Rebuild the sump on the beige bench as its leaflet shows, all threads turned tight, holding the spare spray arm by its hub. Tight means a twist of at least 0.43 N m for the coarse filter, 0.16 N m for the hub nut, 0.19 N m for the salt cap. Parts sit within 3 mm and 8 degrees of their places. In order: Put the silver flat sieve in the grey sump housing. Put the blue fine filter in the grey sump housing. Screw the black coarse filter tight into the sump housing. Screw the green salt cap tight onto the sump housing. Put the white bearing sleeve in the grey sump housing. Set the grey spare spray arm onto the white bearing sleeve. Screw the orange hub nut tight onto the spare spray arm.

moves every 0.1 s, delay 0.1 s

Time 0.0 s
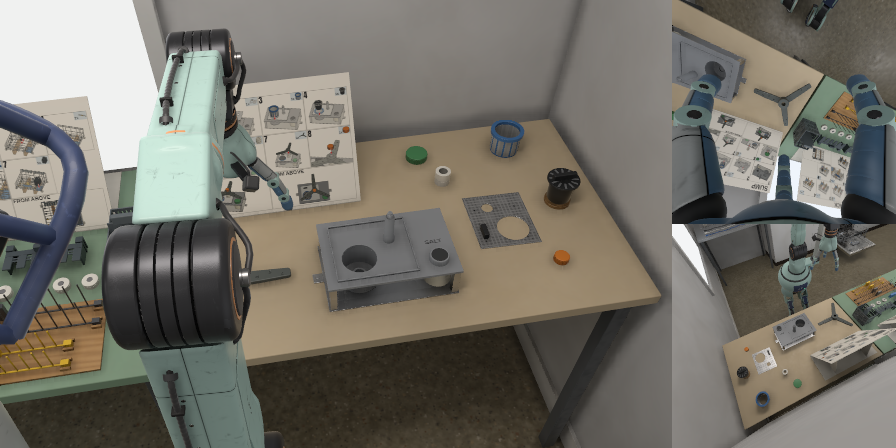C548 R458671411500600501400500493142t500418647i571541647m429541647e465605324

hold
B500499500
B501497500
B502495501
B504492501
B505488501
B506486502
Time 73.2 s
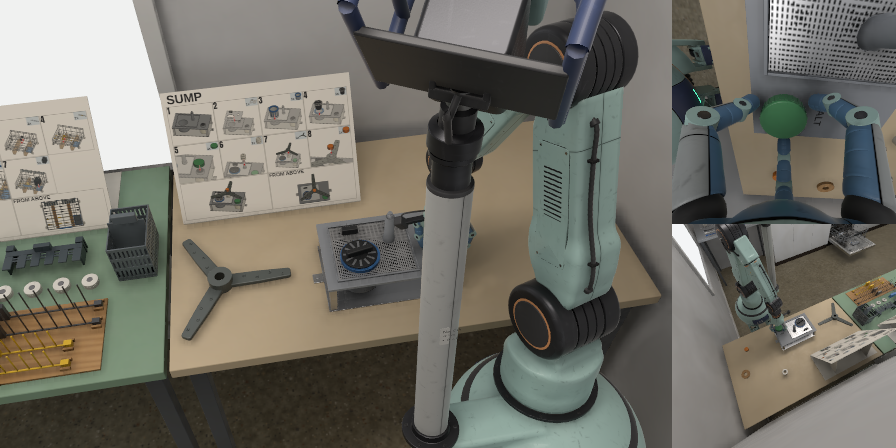C548 R547746450500600500504500600064t500460647i535520647m465520647e570610410

R500500500500444500500
R500500500500445500500
R500500500500444500500
R500500500500443500500
R500500500500443500500t500506500i495498500m504498500
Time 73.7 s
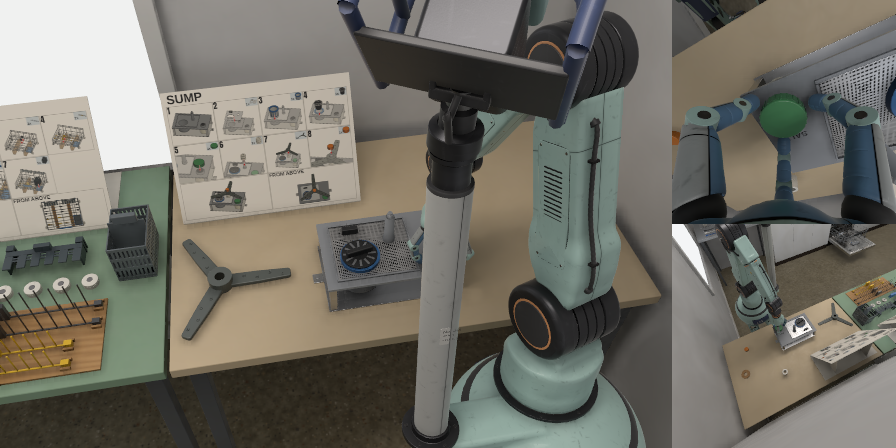C548 R547746450500600500414500552064t500460647i535520647m465520647e570610410

R500500500500443500500
R500500500500447500500t500506500i495498500m504498500
R500500500500456500500t500506500i495497500m504497500
R500500500500470500500t500501500i496497500m504497500
R500500500500484500500i496497500m504497500
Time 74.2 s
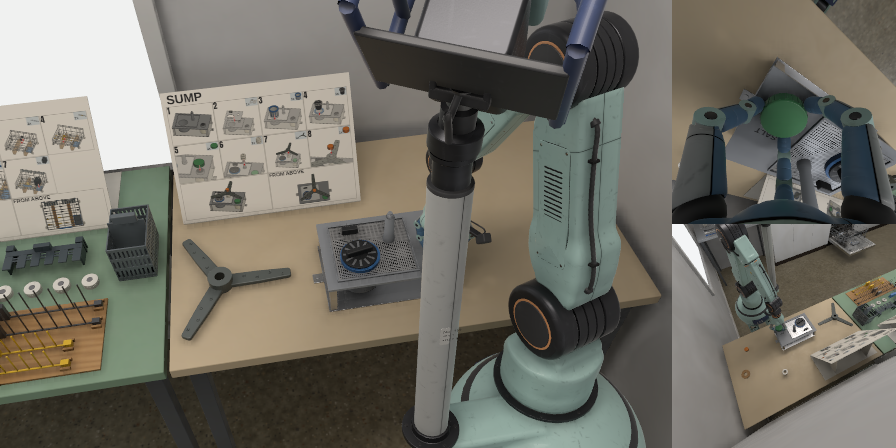C548 R547746450500600500406500467051t500467647i528517647m471517647e570610410

Ri500499500m504498500
Rt500508498i494496498m506497498
R500500500500502500500t500517494i482489492m517491493
R500500500500512500500t500525490i472483485m527486486
R500500500500525500500t500526489i470482483m529484485
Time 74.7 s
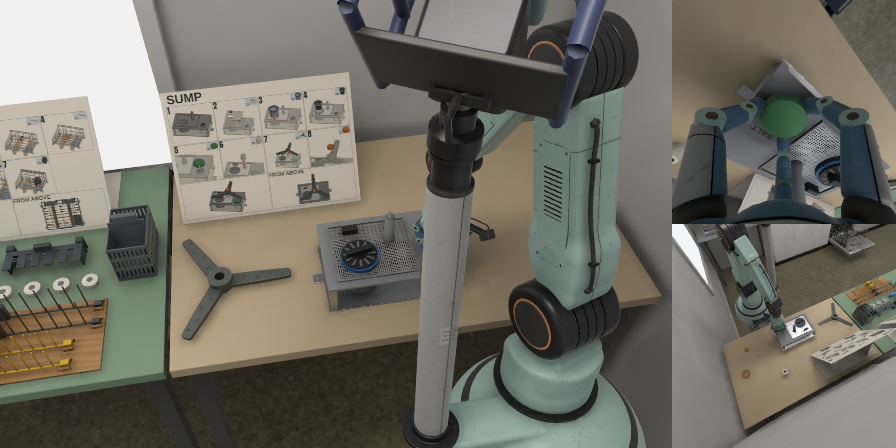C548 R547746450500600500405500470047t500469646i527516646m473515646e570610410

R500499500500538500500
R500499500500547500500
R500499500500551500500
R500499500500553500500
R500499500500552500500
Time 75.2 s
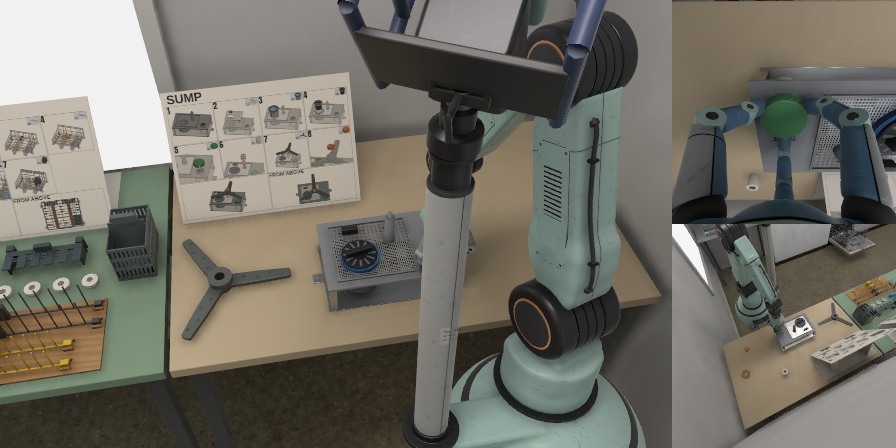C548 R547747450500600500415500553046t500469646i527516646m474515646e570610410

R499499500500552500500
R499499500500551500500
R499499500500553500500
R499499500500552500500
R500499500500552500500
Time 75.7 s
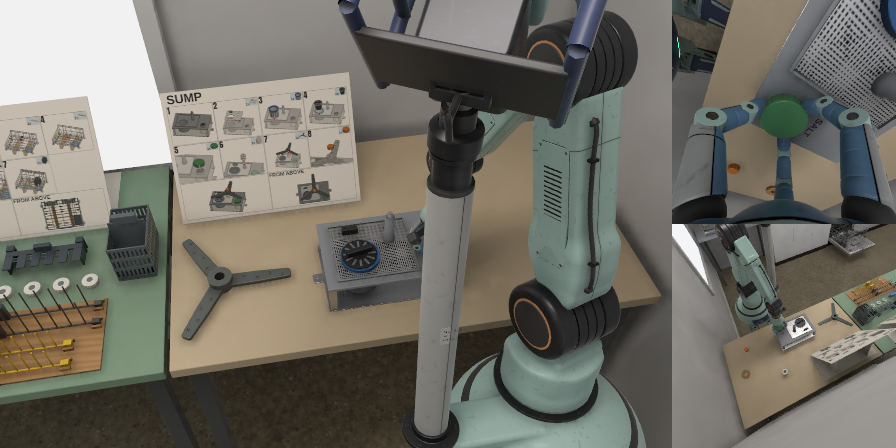C548 R547747450500600500488500599046t500469646i527516646m473515646e570610411

R500499500500552500500
R499499500500553500500
R499499500500552500500
R499499501500552499500
R500499501500551499500
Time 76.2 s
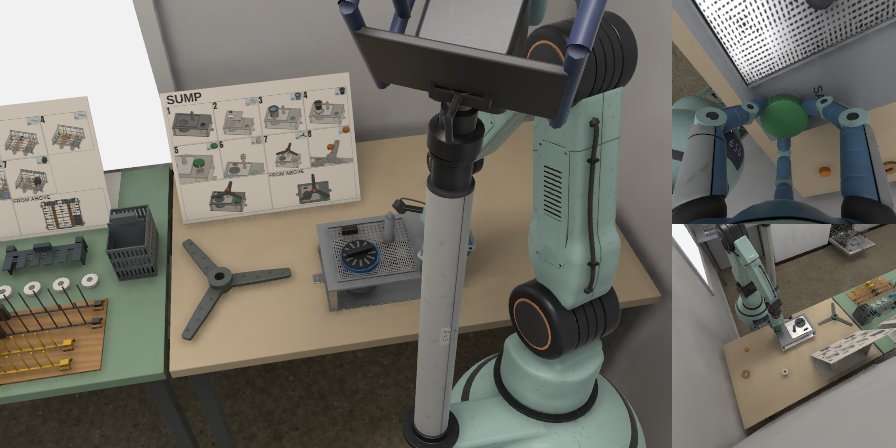C548 R547747450500600500583500556046t500469646i527516646m473515646e570610411

R500499501500550500500
R500499500500544500500
R500499500500536500500
R500499501500527500500
R500499501500519500500t500524490i470484484m526482485
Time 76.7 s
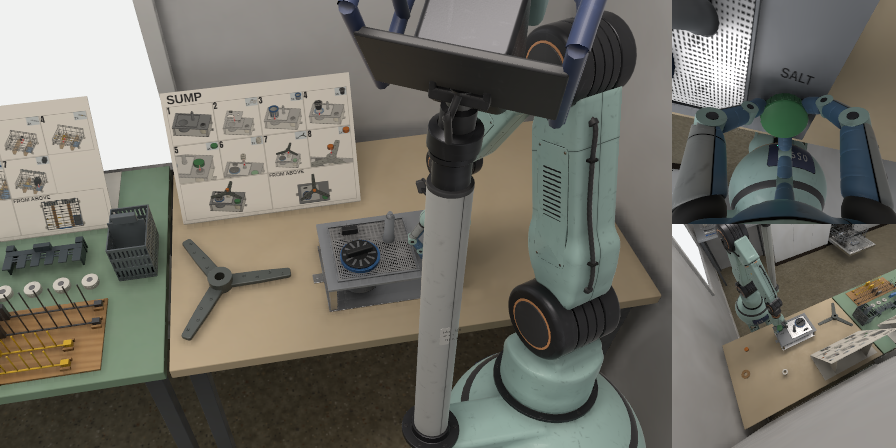C548 R547747450500600500599500485046t500469646i528514646m475517646e570610411

R500499501500511500500
hold
Ri469486484m525480485
hold
Rt500519493i475489490m520485490
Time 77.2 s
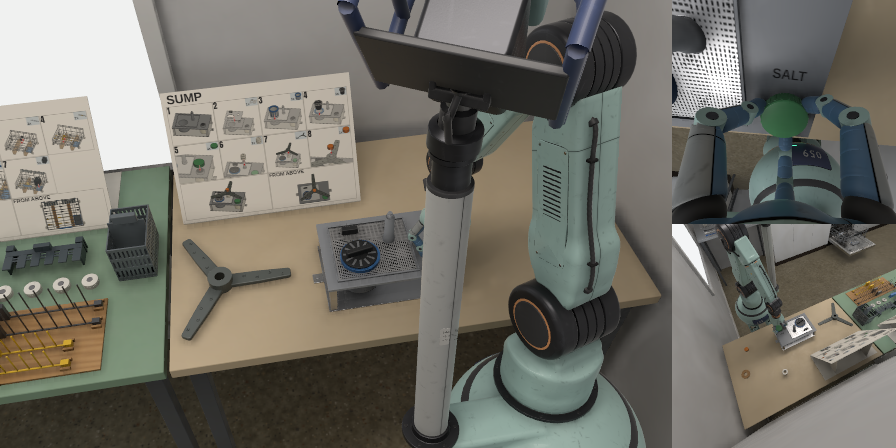C548 R547747450500600500597500476046t500469646i528515646m475516646e570610411

R500498501t500506498i491496497m507495497
Rt500499500i501500500m500501500
R500497501t500497500i503501500m498502500
R500495501t500495500i504502500m496502500
R500492500t500493500i506504500m493503500
R500489501i504504500m493502500
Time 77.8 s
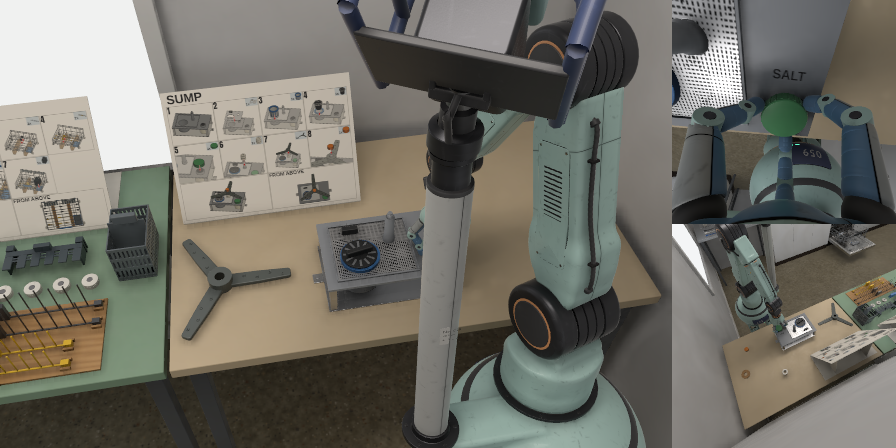C548 R547745450500600500597500476055t500465647i532516647m471519647e571610409

R501486505500498500500m495501500
R502483512500496500500t500499500i500501500m498500500
R503485523500494500500m500499500
R504489533500492500500
R506494544500488500500
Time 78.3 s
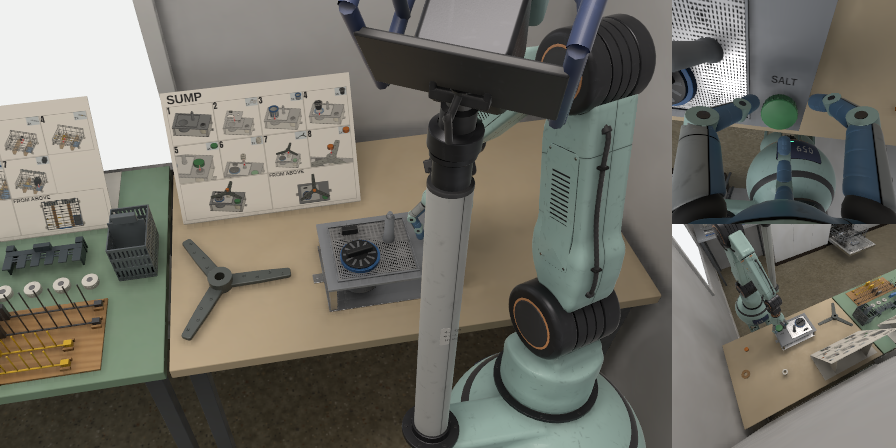C548 R548738458500600500598501483064t500460647i534520647m465520647e572609408

R508498552500484500500t500505500i496498500m504497500
R508501556500482500500
R508504558501480499500t500505500i496498500m504498500
R508507559501479500500t500504500i496498500m504498500
R508509558501480500500t500504499i495497499m505498499
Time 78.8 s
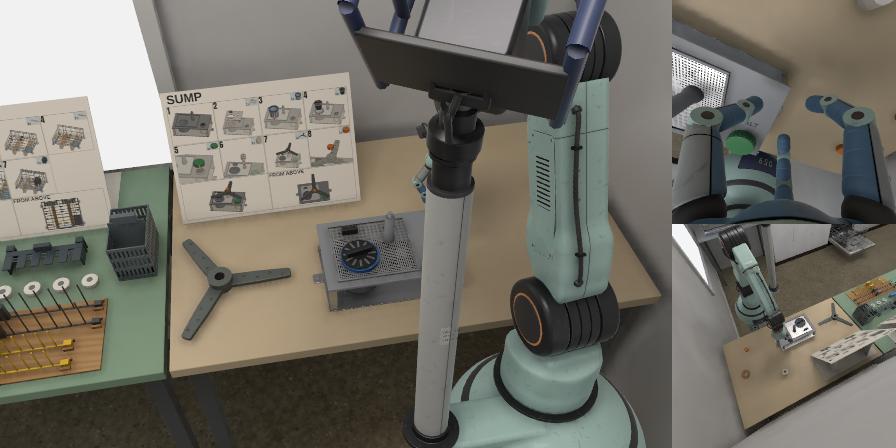C548 R553737487500600499599500516055t500465647i531518647m469518647e569618428

R508512559501480500500t500511497i486492496m514492496
R507515556501481500500t500504499i495497499m505497499
R507518552501484500500t500509497i489493496m511493496
R506519546501487500500t500495502i506504502m494503502
R505520534502492500500
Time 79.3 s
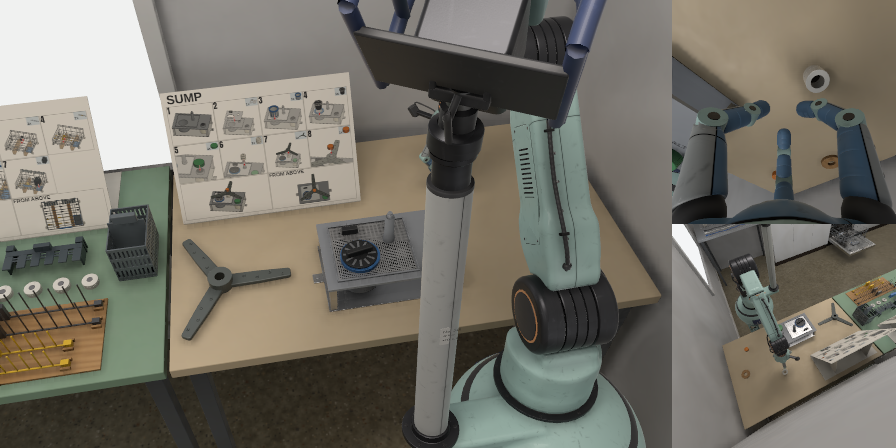C548 R557745518500600499588501548031t500475644i520511644m480511644e569635450

R503520522502496500500m492505503
R501516511501498500500t500497501
R500511504
R500506501
hold
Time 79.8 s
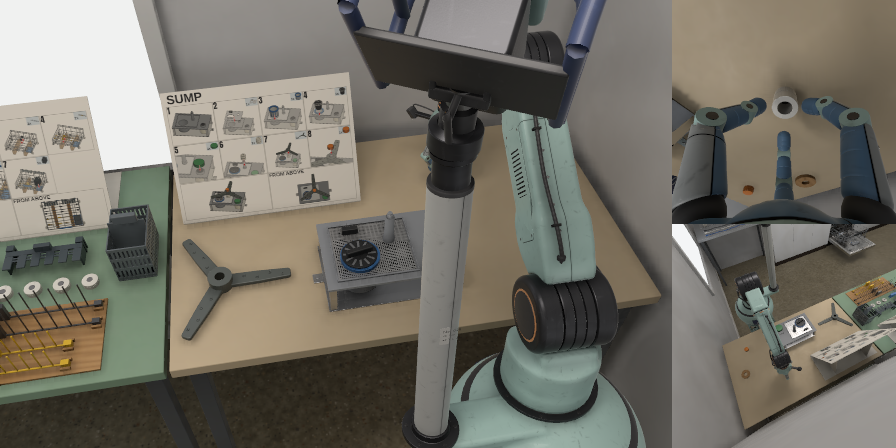C548 R559753526500600500585500553047t500468647i527516646m473516647e568642455

hold
hold
hold
R501504500
R502510499
R502514499
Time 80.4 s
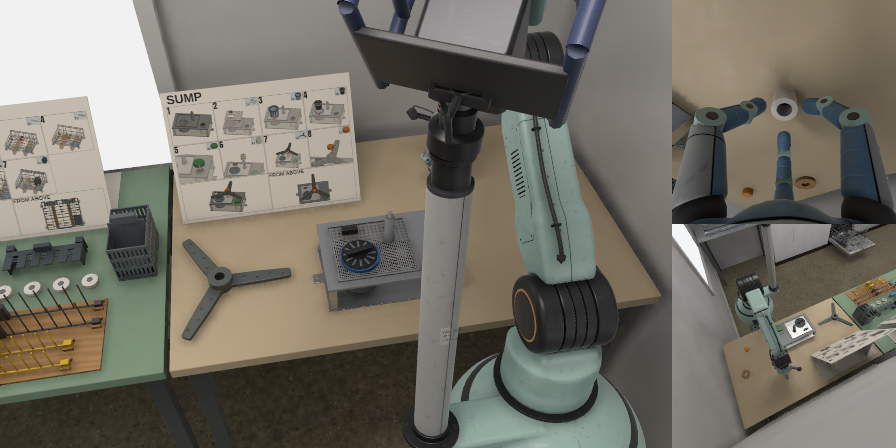C548 R559755526500600500585500553047t500468647i527516646m473516647e569643456

R501514500t500505500i496498500m504498500
R500511500
R500507500t500505500i496498500m504497500
R500503500t500505500i496497500m504497500
Rt500505500m504497500
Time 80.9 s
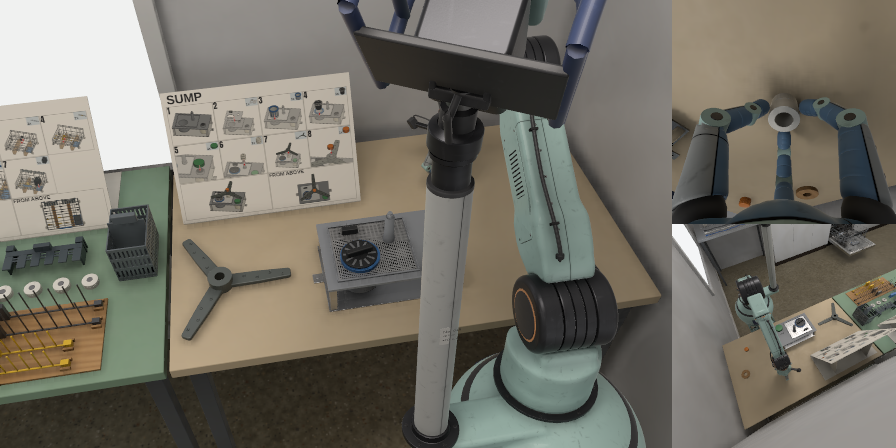C548 R559761526500600500585500553039t500473647i524514646m476514647e568646458

R500500500t500505500i497497500m504498500
Rt500501500i499499500m505498500
Rt500504498i496497498m504498498
Rt500509496i489494495m510494495
Rt500514494i483491492m515491492
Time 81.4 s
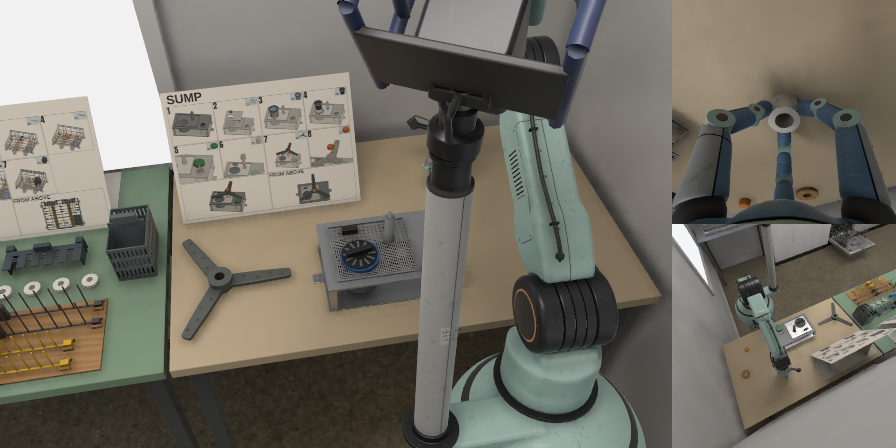C548 R559761526500600500585500553032t500477647i522512646m480512647e568646458

Rm515490492
R500499500i485491493
R500495500
R499490498500499500500
R496483493500497500500
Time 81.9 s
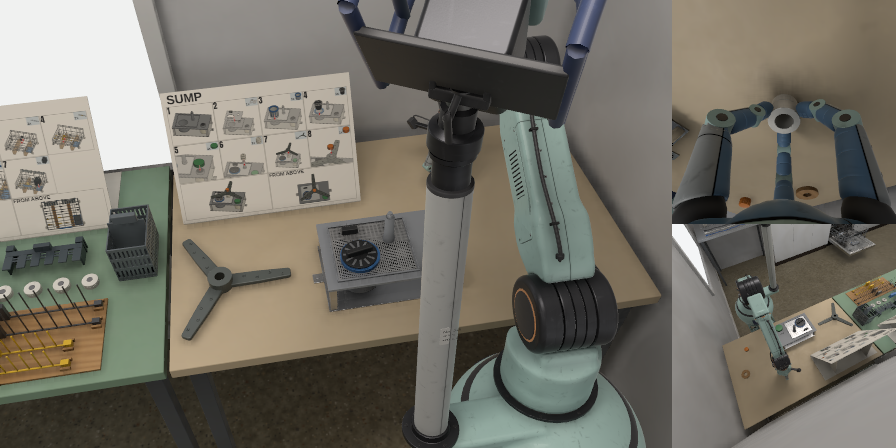C548 R559759526500600500584500554030t500478646i520512646m480511646e568644457

R492476487500495500500
R487469477500491500500
R482465468500488500500
R478464462500485500500
R475465459499483500500
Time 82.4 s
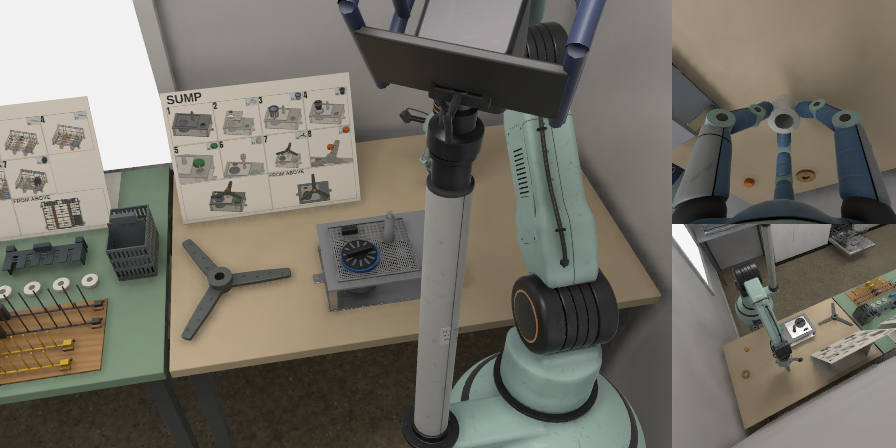C548 R552744514500600501575499566030t500478646i520512646m480511646e566629443

R475467458499482500500
R475469457499481500500
R474470455499481500500
R473471455499481500500
R473473454499482500500
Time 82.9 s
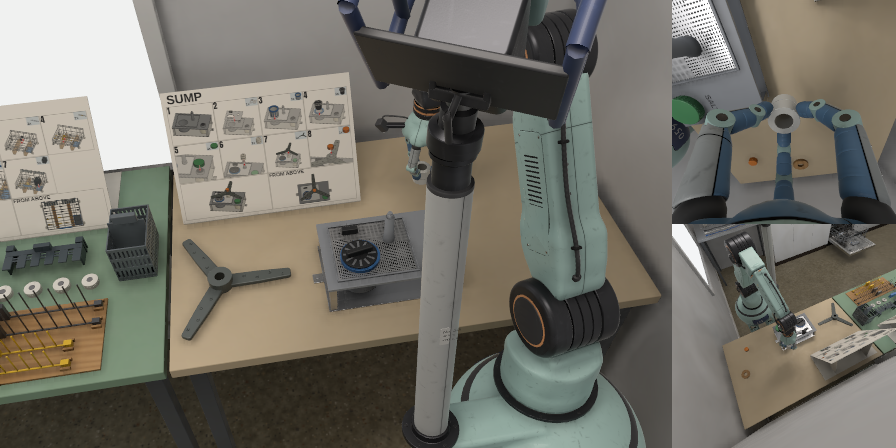C548 R538726491500600501547499588030t500478646i520512646m480511646e566615421

R474476454499484500500
R475481458499487501500i486490493
R478487464498490500500
R482495470498493500500
R486502477
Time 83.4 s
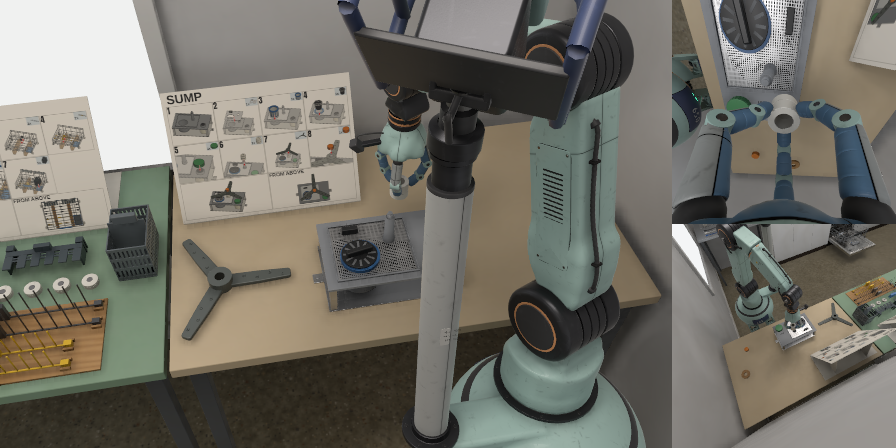C548 R526716470500600501525499597030t500478646i520512646m480511646e569610409

R492506486499499501500
R497508494
R499507499
R499505500500500500500
R500502500
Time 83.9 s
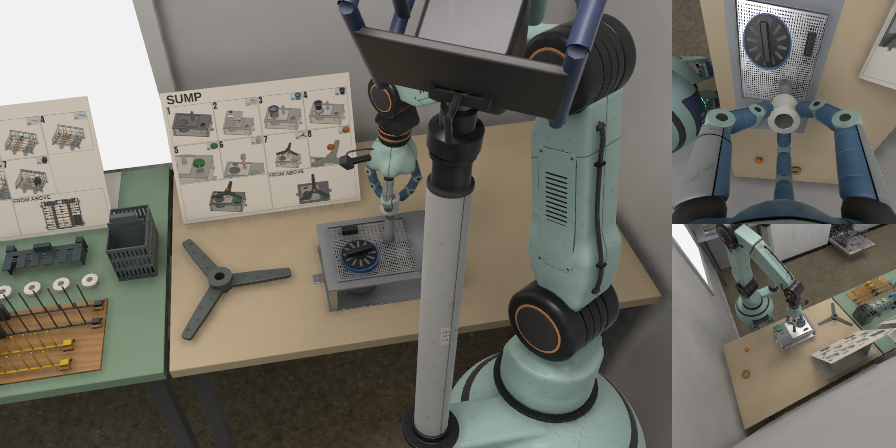C548 R522719463500600500522500598030t500478646i520512646m480511646e568610407

hold
hold
hold
hold
R501502502499500501500
R502504503498500501500
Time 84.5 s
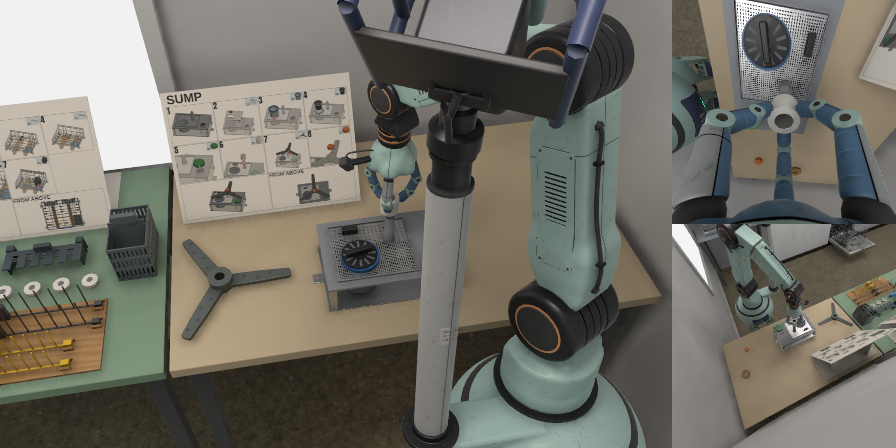C548 R522720463499600500522501598030t500478646i520512646m480511646e568610408

R502508502
R501513500
R500518499i486490493m514490493
R500520500
R500522500
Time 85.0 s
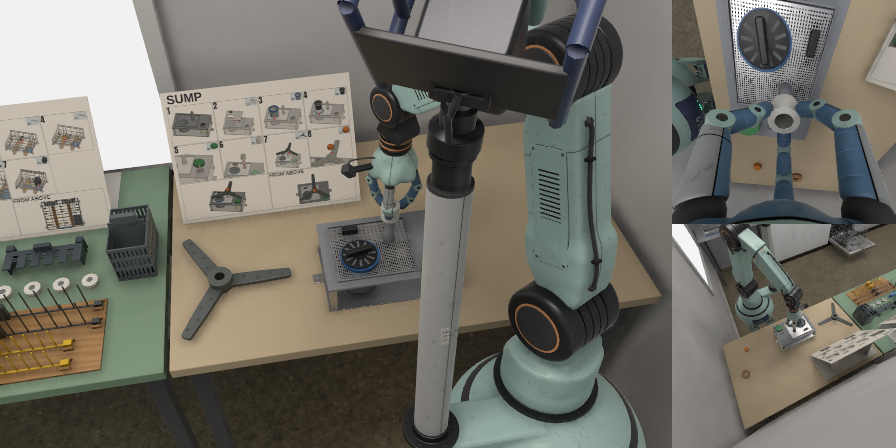C548 R522728464499600498522502598030t500478646i520512646m480511646e565612412

R500521500
R501522500
R501521500
R500518500
R500514500t500510496i489493495m510492495
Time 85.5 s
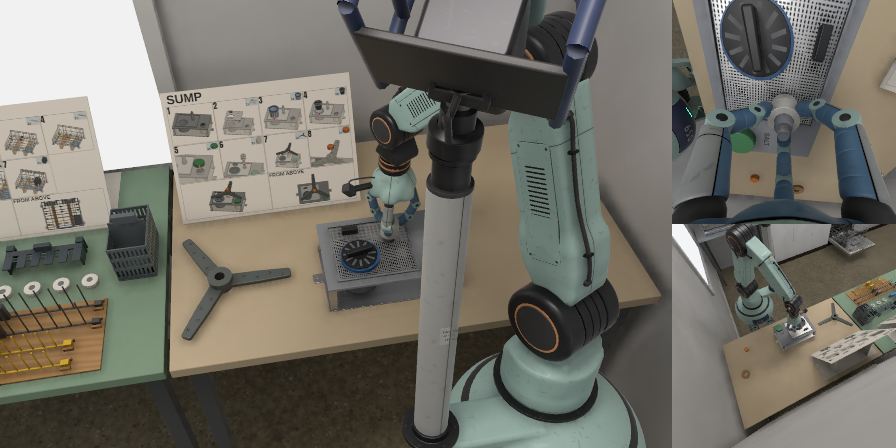C548 R522740464499600498522502598030t500478646i520512646m480511646e561615418

R500508500t500503499i496497499m504497499
R500504500t500499500i501500500m499501500
Rt500497500i503502500m497502500
Rt500495500i504503500m496503500
Rt500493500i506504500m494504500
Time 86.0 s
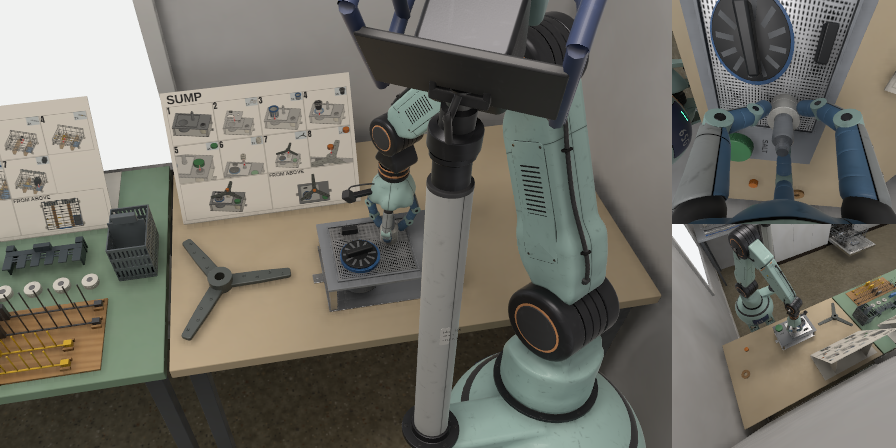C548 R522742464499600498522502598036t500474647i523513646m478513646e560616419

Ri504502500m495503500
Rt500497500
hold
R500499500
R500497500t500496500i503502501m497502501
R500493500t500492500i507504501m493504501
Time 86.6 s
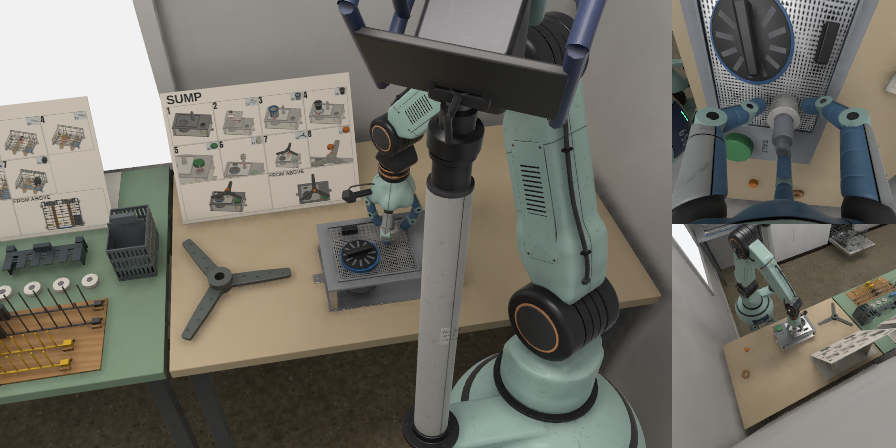C548 R522742464499600498522502598047t500469647i527515646m473516646e560615419

R500488499i507504500m493504500
R498478499500497500500i505503500
R494468499500493500500
R482461498500488500500
R468458495500483500500
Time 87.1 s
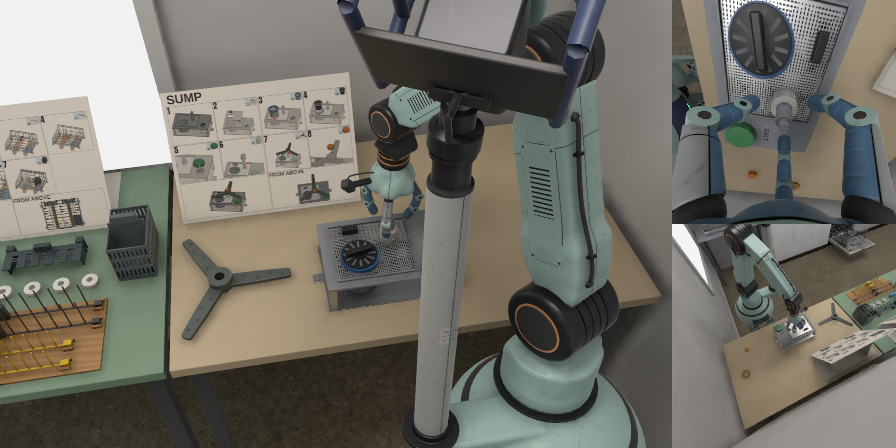C548 R520730463499600499514502599062t500461647i534519647m466520646e564612412

R454468492500478500500
R443479490500474500500
R438492490500473500500
R435501489500473500500
R435509489500474500500
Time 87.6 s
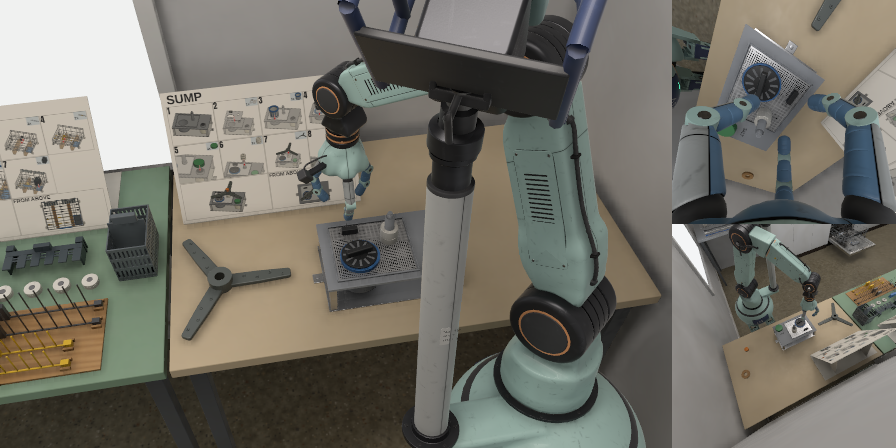C548 R495717460500600499475501597063t500461647i534519647m466520646e556614413

R438515489501476501500
R440520489500481502500
R440525490500485501500
R441531491500491501500
R444535490
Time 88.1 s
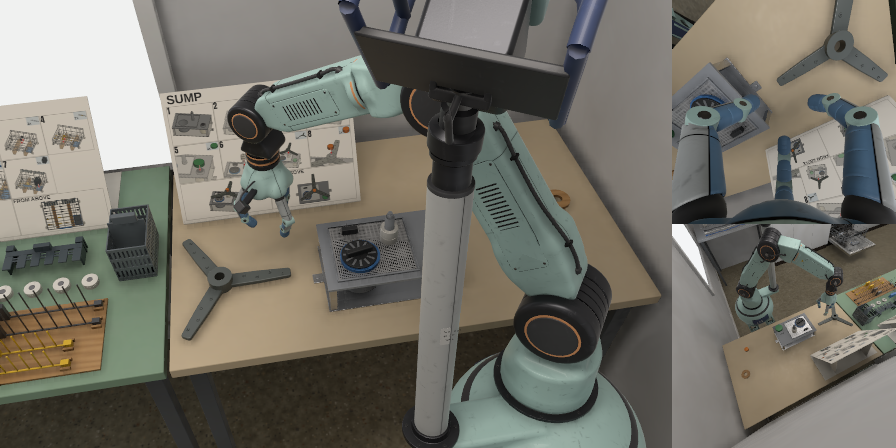C548 R461725454501600500438501579063t500461647i534519647m466520646e531628418

R449540491
R456543493
R468543495
R480540497
R491529499
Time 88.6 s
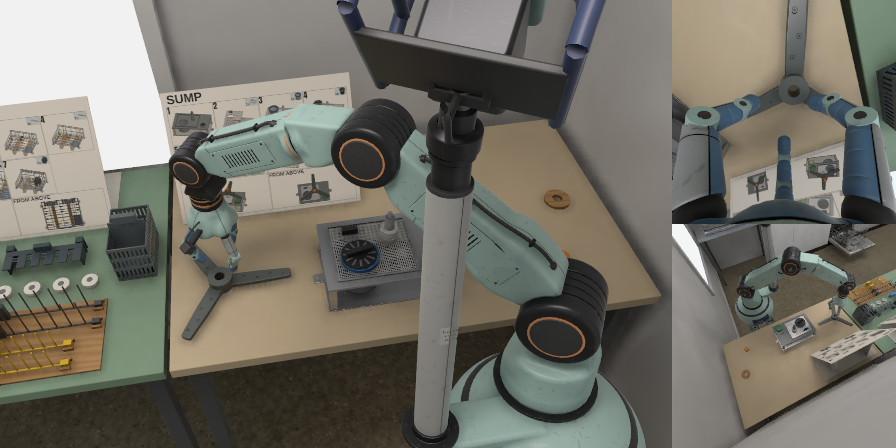C548 R434748449501600499436501577063t500461647i534519647m466520646e507654420

R497519500
R500510501
hold
hold
hold
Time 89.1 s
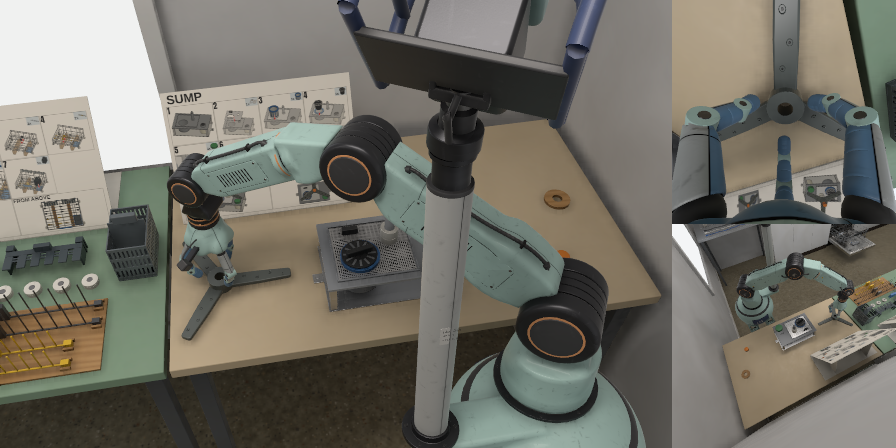C548 R433756449500600500436500577063t500461647i534519647m466520646e506657421

hold
R499505501500501500500
R499511501
R500515501500501500500
R500516501t500506500i495497500m504497500
R500513500
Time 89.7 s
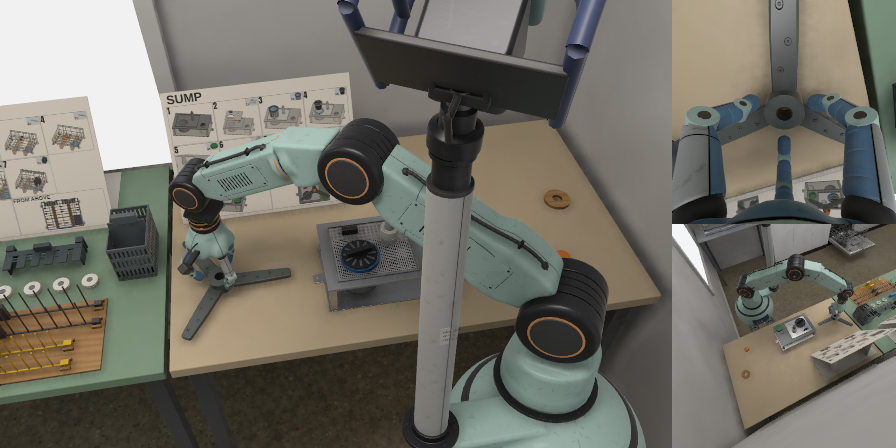C548 R432761450500600500437500578063t500461647i534519647m466520646e504660421

R500508500
Rt500506500i495497500m504498500
Rt500506500i495497500m504498500
R500500500t500501500i498499500m504498500
Rt500502499i498499499m501500500
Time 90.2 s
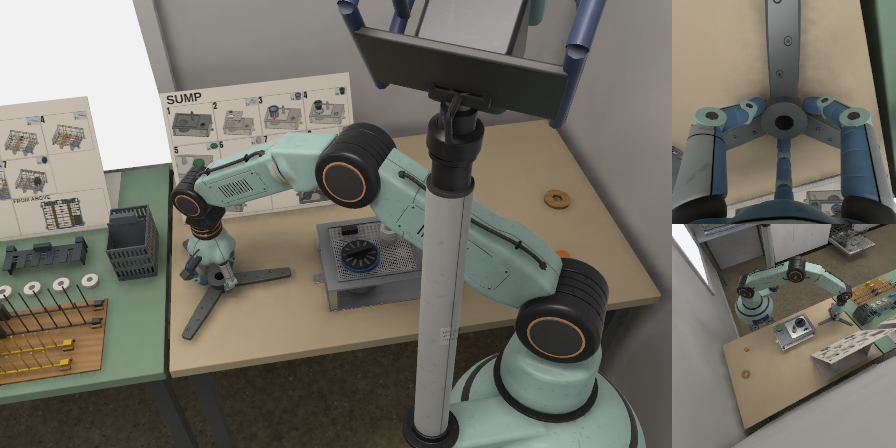C548 R432764450500600500437500578050t500468647i528517647m471517647e504661422

Rt500514495i483490493m515491494
Rt500526489i469482483m529483485
Rt500534483i461477474m538478475
Rt500532484
R500499500
R500494500
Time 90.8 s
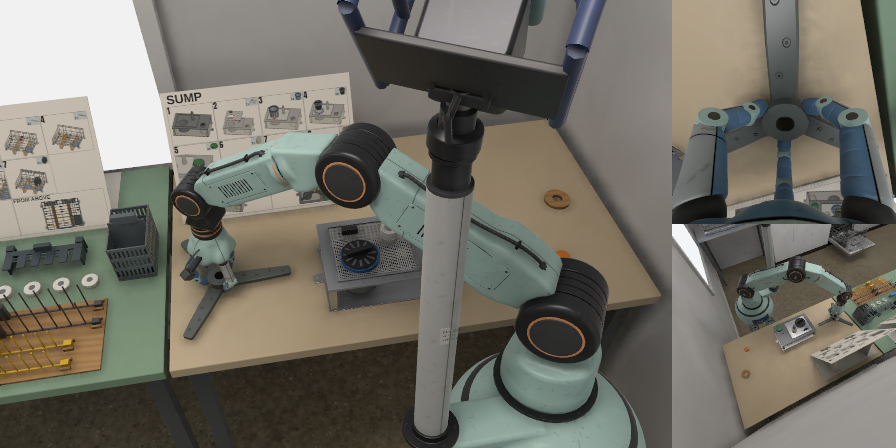C548 R432764450500600500437500578045t500471646i527515646m473516646e504661422

R501487500
R505477500500496500500
R512467502500491500500
R525459505500484500500
R537457506500479500500
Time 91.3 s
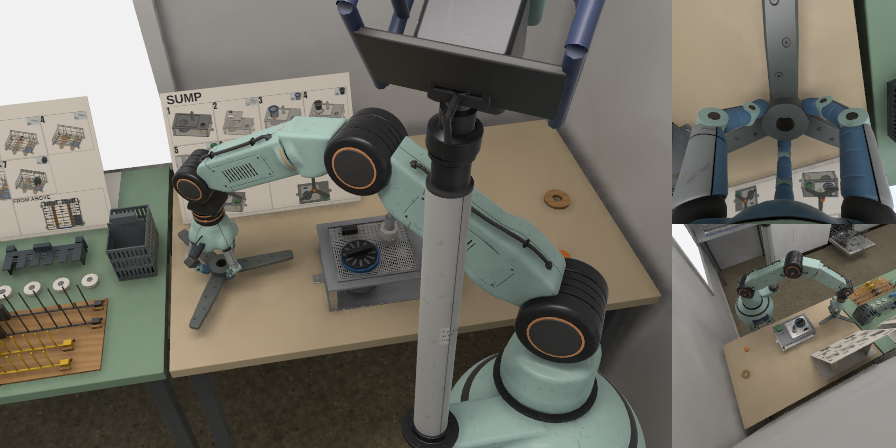C548 R438750451500600500427500568045t500471646i527515646m473516646e511650421

R546458508500474500500
R551463509500471499500
R552467509500470499500
R552470509500469499500
R553473509500468499500
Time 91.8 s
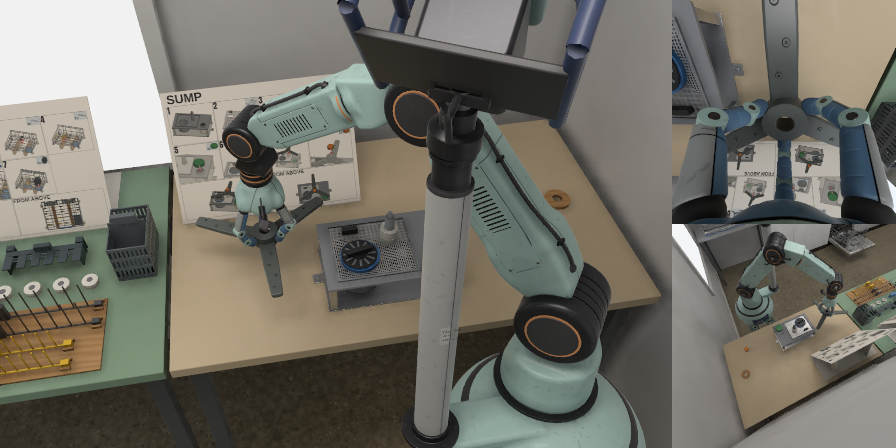C548 R465730455499600501402499521045t500471646i527515646m473516646e533627419

R554475509499468499500
R554478509499470499500
R556479509500470499500t500530485i461479475
R559482510500470499500
R561485511500472499500
